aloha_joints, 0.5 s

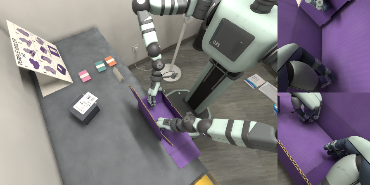R joints 92 39 58 119 26 25 -34, 403 -42 834, -26 34 -90, 94 31 -15, 81, tips 13 -9 103, 17 90 104, 3 89 105, -10 90 102. L joints 97 31 38 105 2 18 -90, 482 90 794, 16 4 -99, -53 85 -5, 0, tips 8 -35 103, 16 -31 101, 3 -43 106, -10 -39 101. Torso joints 744. Base. Camera 689 197 1510, -27 -43 -86, -85 53 0
[1.699, 0.538, 0.669, 1.829, 0.042, 0.307, -1.568, 0.00, 0.008, -0.035, 0.103, 0.016, -0.031, 0.101, 0.003, -0.043, 0.106, -0.010, -0.039, 0.101, 1.598, 0.676, 1.016, 2.085, 0.453, 0.440, -0.595, 1.00, 0.013, -0.009, 0.103, 0.017, 0.090, 0.104, 0.003, 0.089, 0.105, -0.010, 0.090, 0.102, 0.744, 0.000, 0.000, 0.000]

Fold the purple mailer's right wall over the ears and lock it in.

[1.681, 0.532, 0.665, 1.811, 0.041, 0.294, -1.567, 0.00, 0.014, -0.051, 0.097, 0.016, -0.032, 0.101, 0.004, -0.034, 0.102, -0.010, -0.038, 0.101, 1.593, 0.672, 1.015, 2.075, 0.451, 0.434, -0.596, 1.00, 0.012, -0.006, 0.103, 0.017, 0.090, 0.104, 0.003, 0.089, 0.105, -0.012, 0.088, 0.103, 0.743, 0.000, 0.000, 0.000]
